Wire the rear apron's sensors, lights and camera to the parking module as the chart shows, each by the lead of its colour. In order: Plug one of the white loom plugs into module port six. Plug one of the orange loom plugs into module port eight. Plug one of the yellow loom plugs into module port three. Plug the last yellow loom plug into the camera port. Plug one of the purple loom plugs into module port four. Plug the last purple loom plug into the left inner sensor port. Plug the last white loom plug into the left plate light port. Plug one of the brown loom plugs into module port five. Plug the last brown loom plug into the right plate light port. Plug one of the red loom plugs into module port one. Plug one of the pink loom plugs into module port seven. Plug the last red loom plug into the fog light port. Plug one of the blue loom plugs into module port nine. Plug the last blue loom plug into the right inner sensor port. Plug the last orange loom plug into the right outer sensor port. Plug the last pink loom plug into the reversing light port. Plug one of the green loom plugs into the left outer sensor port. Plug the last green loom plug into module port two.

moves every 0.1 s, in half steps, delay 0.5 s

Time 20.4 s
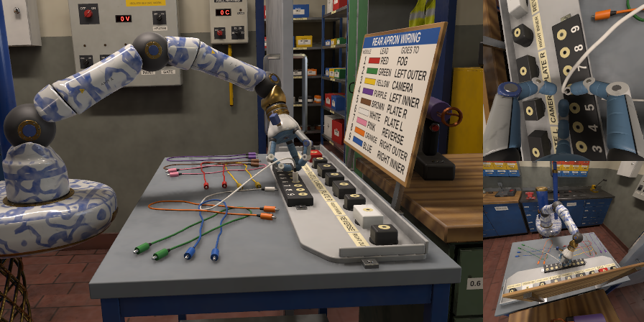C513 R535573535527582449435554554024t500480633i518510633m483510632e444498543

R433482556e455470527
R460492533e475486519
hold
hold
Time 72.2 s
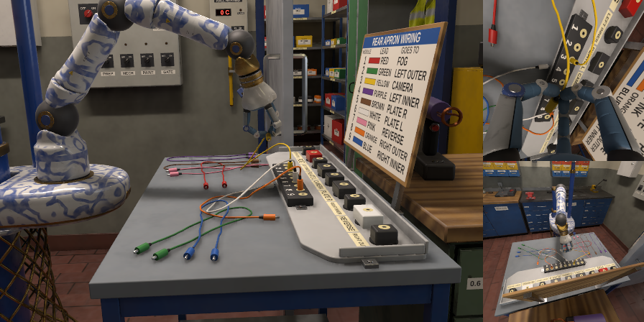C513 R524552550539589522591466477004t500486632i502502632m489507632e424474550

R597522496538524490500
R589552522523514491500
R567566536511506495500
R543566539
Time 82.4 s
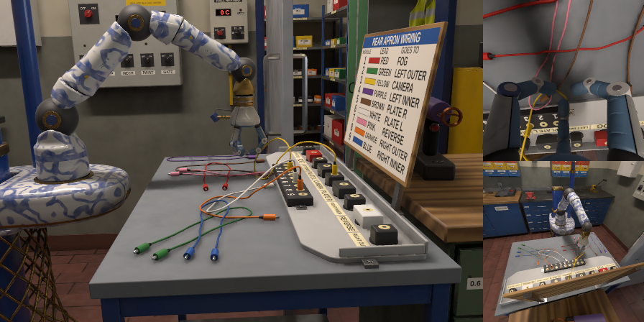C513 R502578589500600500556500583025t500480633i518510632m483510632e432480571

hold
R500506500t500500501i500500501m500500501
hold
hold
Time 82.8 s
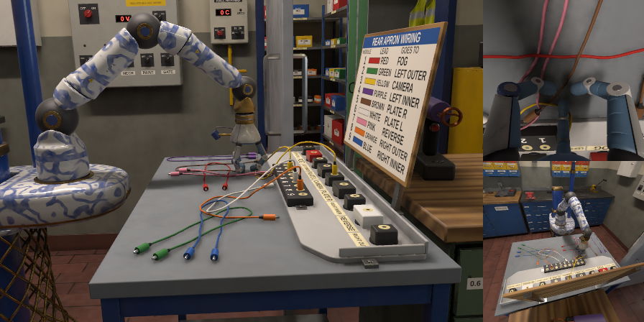C513 R502590591500600500551500586025t500480633i518510632m483510632e436485572

R500504500
R500502500t500502501i498499501m502499501
Rt500504501i496498501m504498501
Rt500504500
Rt500504500i496497500m504498500
Rt500504500i496497500m504498500
Rt500504500i496498500m504498500
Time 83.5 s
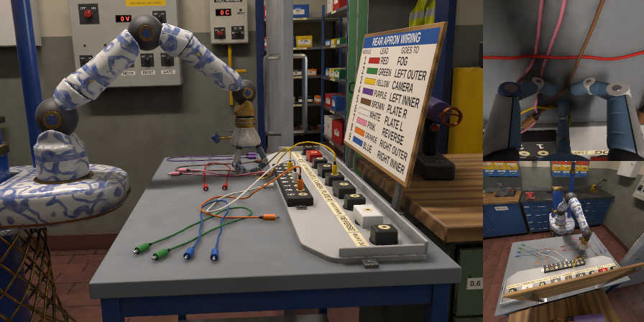C513 R502591591501600500551500586023t500481632i517510632m483510632e436485572

Rt500504500i496498500m504498500
Rt500504500i496498500m504498500
Rt500504500i496498500m504498500
Rt500504500i496498500m504498500
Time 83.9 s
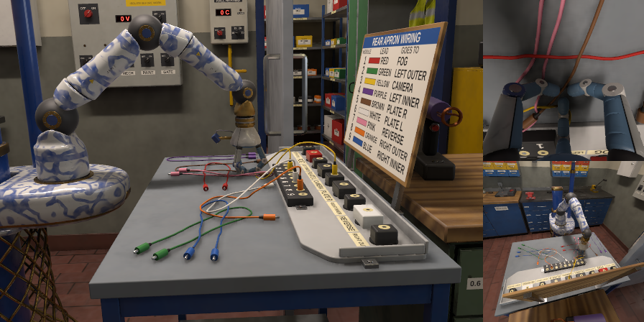C513 R502591591501600500551500586012t500486632i512507632m488507632e436485572

Rt500505500i496497500m504498500
Rt500501500i500500499m505497500
Rt500503498i496498497m504498497
Rt500505496i493496495m506496495
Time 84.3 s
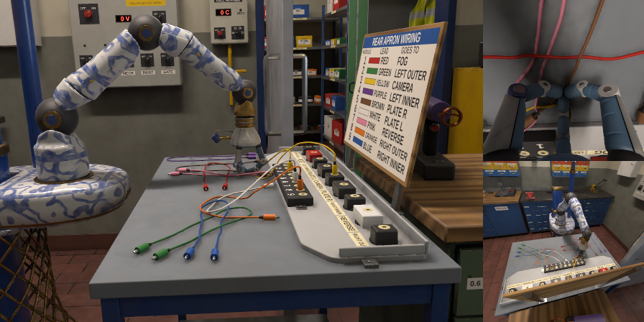C513 R502591591501600500551500586004t500490632i509505633m491505632e436485572

R498504499t500505497
R498498499
R498490499
R498474499
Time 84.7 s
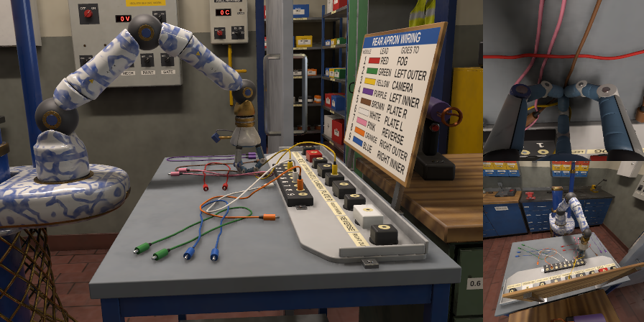C513 R502590591501600500551499586003t500491633i509505633m492504634e436485572

R496460499
R493452500
R491448499
R488446499
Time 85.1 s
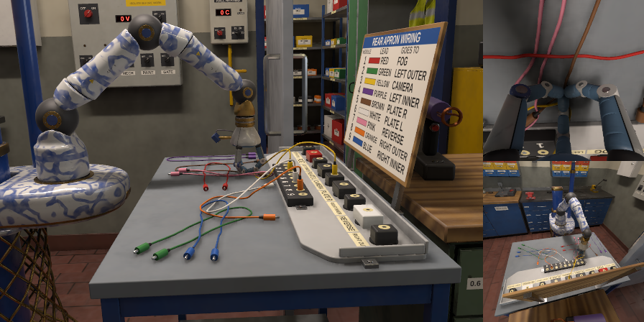C513 R502590591501600500551500586002t500492633i508505633m492505633e435484572

R486448500
R486454500
R488462499
R493478500
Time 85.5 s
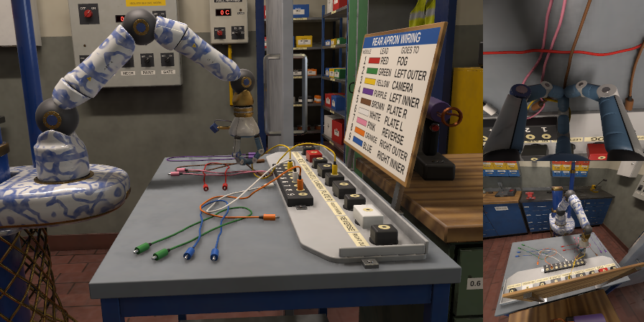C513 R501580591501600500551499586002t500492633i508505633m492505633e431479571

hold
R500500500
hold
hold
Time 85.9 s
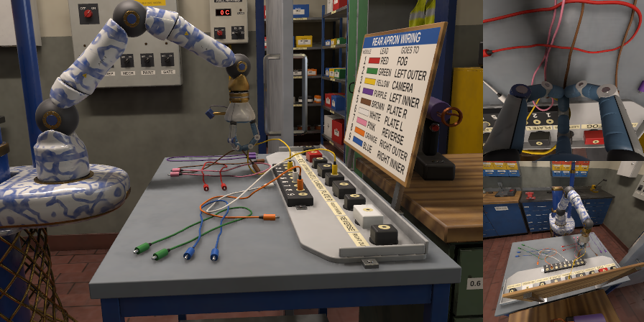C513 R498570591501600500551499586002t500492633i508505633m492505633e426475570

hold
R483498493500498500500
R466496486500494500500
R452494482500488500500
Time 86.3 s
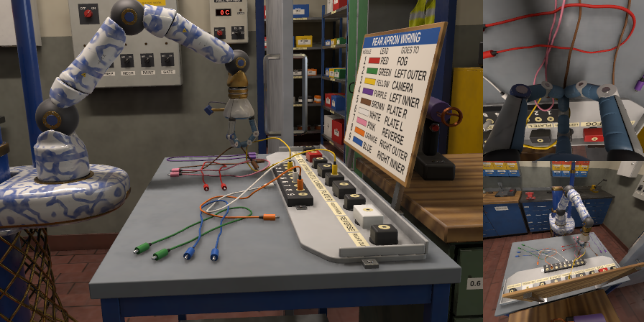C513 R497569591500600500551500586002t500492633i508505633m492505633e425474570

R444496479499484502500
R444498476499482502500
R447498478500482500500
R455498481500488500500
R466498486499494502500
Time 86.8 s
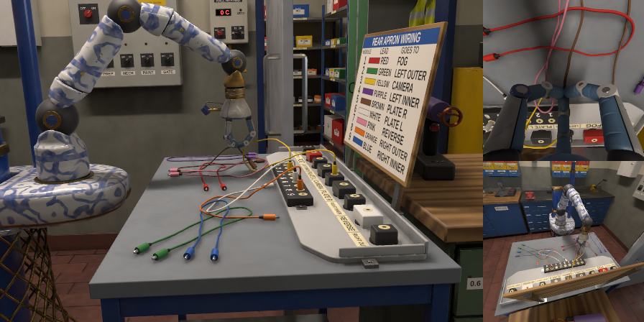C513 R493569589501600500548499588002t500492633i508505633m492505633e420470568

R481500492
hold
hold
hold
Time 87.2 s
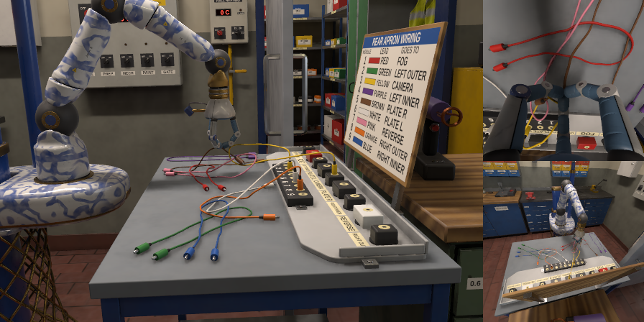C513 R481568585501600500536500593002t500492633i508505633m492505633e411465566

hold
hold
hold
hold
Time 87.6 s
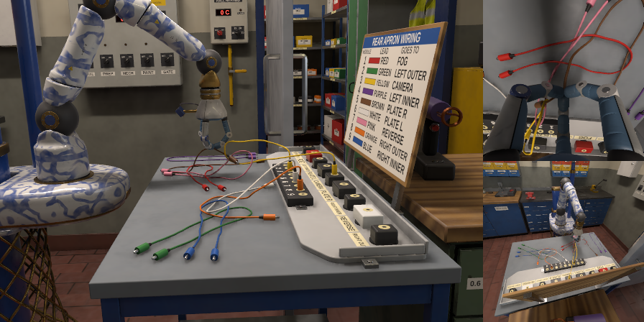C513 R478568583500600500535500594002t500492633i508505633m492505633e410464565

hold
R495478504
R492458509
R488450511
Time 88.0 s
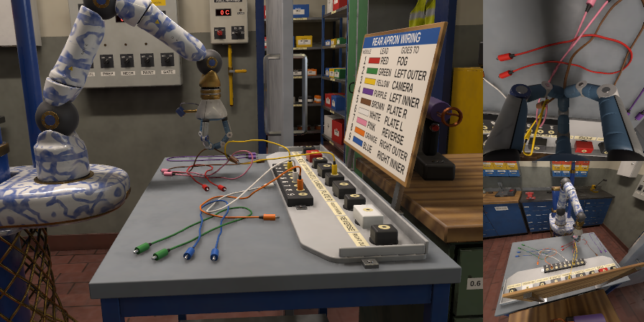C513 R478568583500600500535500594002t500492633i508505633m492505633e410464565

R487450513
R487450513
R484450513
R484456513
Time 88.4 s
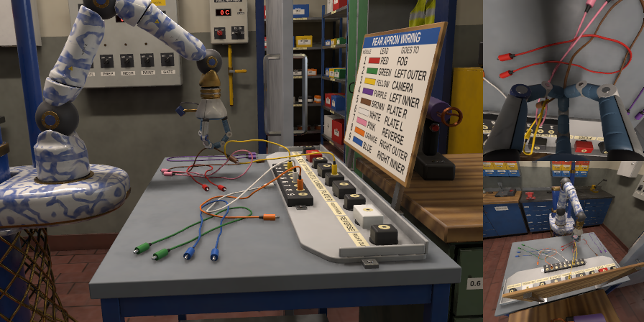C513 R477565584500600500535500594002t500492633i508505633m492505633e407463566

R487464513
R492478509
R496492502
hold
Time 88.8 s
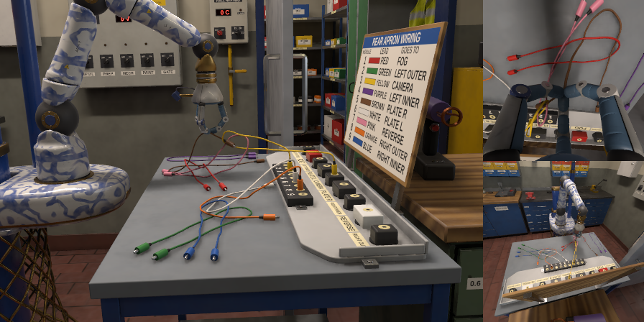C513 R474554586501600500535500594002t500492633i508505633m492505633e401460566

hold
hold
hold
hold
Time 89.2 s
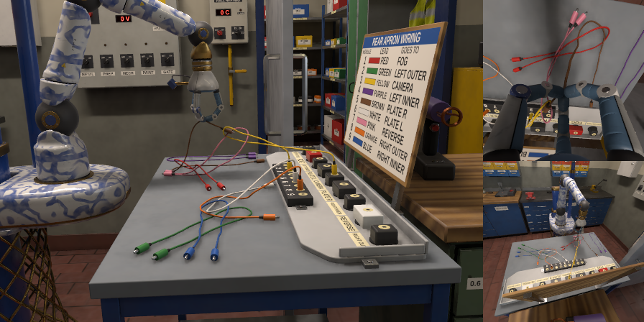C513 R472548589500600500535500594002t500492633i508505633m492505633e398459566

hold
hold
hold
hold
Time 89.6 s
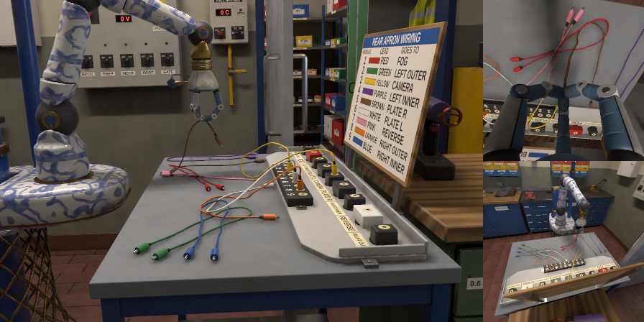C513 R472548588500600500535500594002t500492633i508505633m492505633e398459566

hold
hold
hold
hold
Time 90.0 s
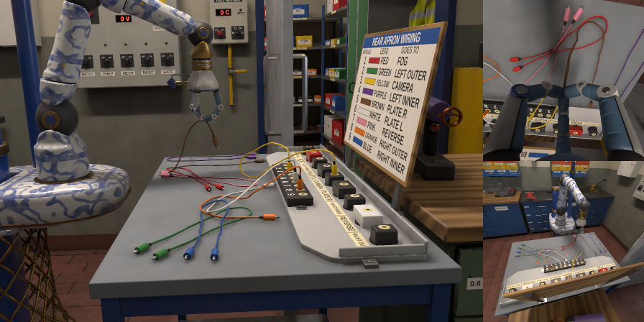C513 R472548588500600500535500594002t500492633i508505633m492505633e398459566

hold
hold
hold
hold
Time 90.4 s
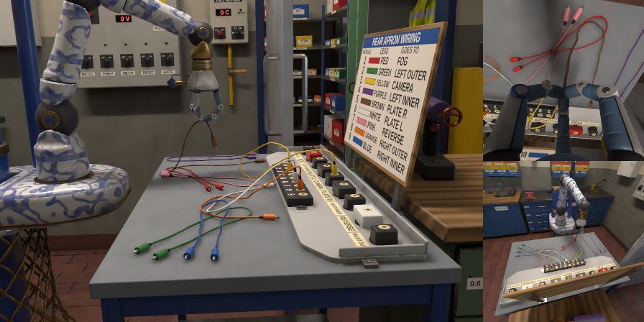C513 R472548588500600500535500594001t500492633i508505633m492505633e398459566

hold
hold
hold
hold
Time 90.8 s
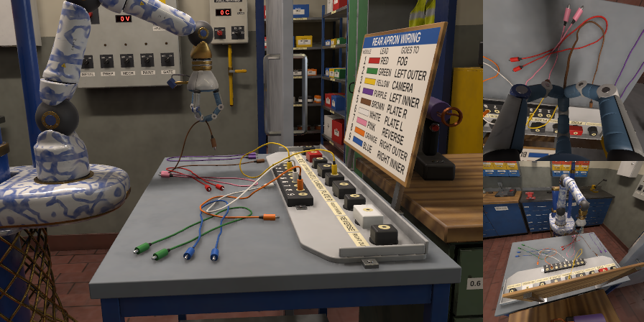C513 R472548588500600500535500594001t500492633i508505633m492505633e398459566

hold
hold
hold
hold
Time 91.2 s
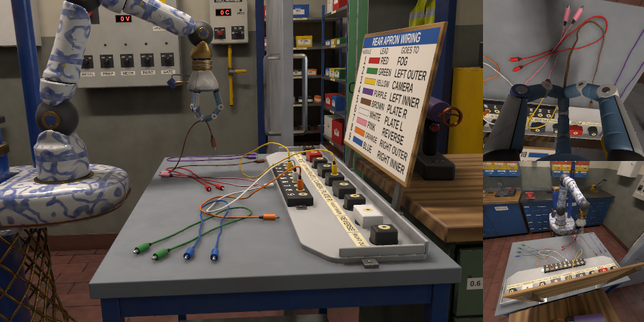C513 R472548588500600500535500594001t500492633i508505633m492504633e398459566

hold
hold
hold
R523504516500496500500
